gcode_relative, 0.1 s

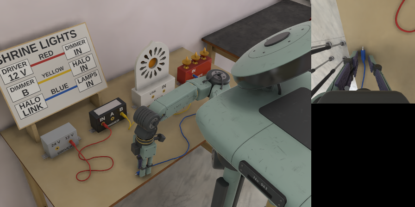R 478 176 26, 0 9 -100, 100 -3 0, 28. Base. Camera -246 599 1040, 64 -43 -64, -55 -83 0

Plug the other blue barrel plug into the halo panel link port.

G4 P0
